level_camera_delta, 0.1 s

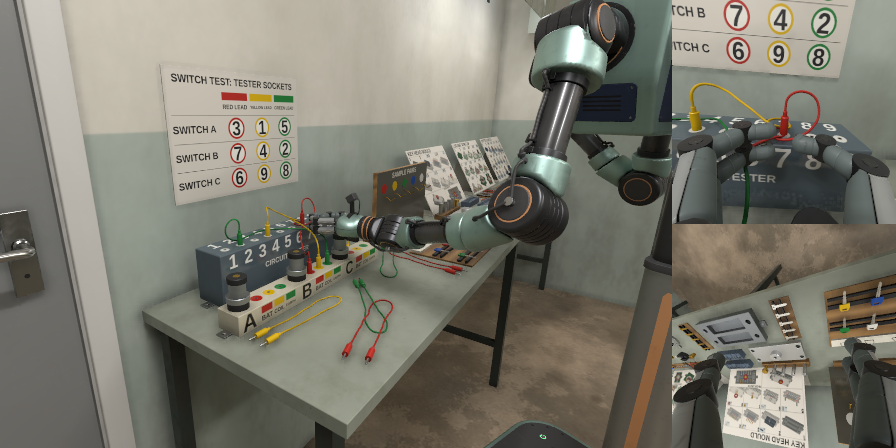R 651 197 1330, -11 89 43, -78 19 -60, 126, tips 0 -75 146, 12 74 147, -12 74 147. L -51 268 997, -81 0 59, 59 -2 81, 15, tips 0 17 129, 12 -16 130, -12 -16 131. Base. Camera 420, 0 28 96, 100 -1 0

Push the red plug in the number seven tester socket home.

R500500500 L490504507500500500499t500500500i500500500m500500500 B500500500
